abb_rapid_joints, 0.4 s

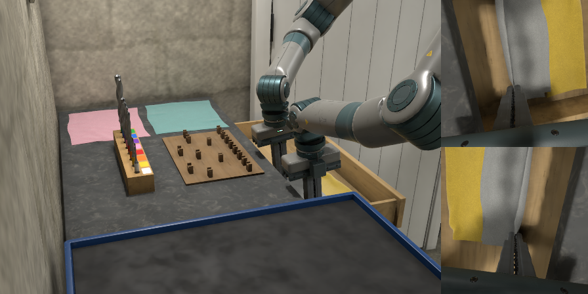R joints 36 24 -81 84 47 -77 -42, 436 -119 723, -13 -3 -99, 96 25 -13, 3. L joints 34 23 -85 90 45 -75 -5, 387 73 724, -12 -4 -99, -96 -25 13, 3. Torso joints 919. Camera 656 1120 1378, -4 -91 -41, -100 4 -1
T_ROB_R: MoveAbsJ [35.8,23.8,-81.1,84.0,47.4,-76.9,-41.9], vmax, fine, tool0;
T_ROB_R: g_MoveTo 2.9;
T_ROB_L: MoveAbsJ [33.8,23.1,-84.5,90.2,44.7,-74.6,-5.5], vmax, fine, tool0;
T_ROB_L: g_MoveTo 3.3;
Set_torso [918.7];

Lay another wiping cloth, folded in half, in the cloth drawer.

T_ROB_R: MoveAbsJ [35.8,23.3,-81.0,82.6,47.1,-76.0,-42.5], vmax, fine, tool0;
T_ROB_R: g_MoveTo 5.1;
T_ROB_L: MoveAbsJ [33.9,22.9,-84.5,88.9,44.9,-73.9,-6.2], vmax, fine, tool0;
T_ROB_L: g_MoveTo 2.9;
